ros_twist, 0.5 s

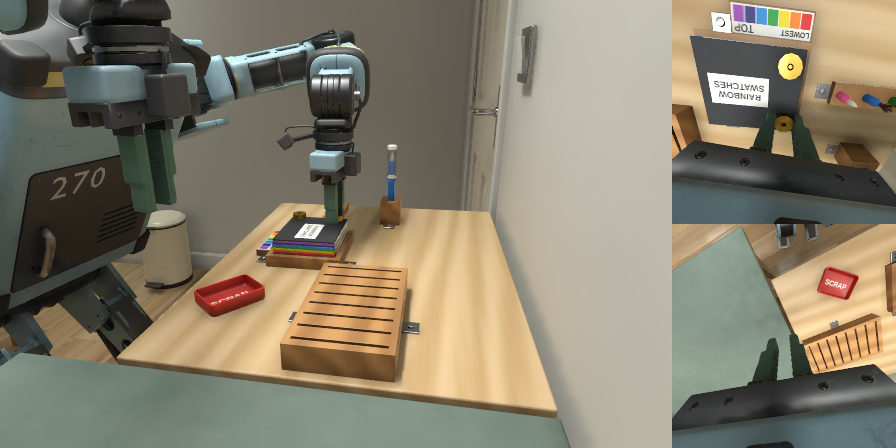R 414 -198 199, 0 1 -100, -2 100 1, 17. L 425 203 57, 0 0 -100, -9 100 0, 23. Base. Camera 755 -526 320, -39 86 -33, 91 40 -2

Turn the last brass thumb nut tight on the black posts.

right_twist: {linear: {x: 0.000, y: 0.000, z: 0.000}, angular: {x: 0.00, y: 0.00, z: 0.00}}
right_gripper: {position: 0.017}
left_twist: {linear: {x: -0.001, y: 0.001, z: -0.002}, angular: {x: 0.00, y: 0.00, z: -1.96}}
left_gripper: {position: 0.011}
cmd_vel: {linear: {x: 0.000, y: 0.000}, angular: {z: 0.000}}
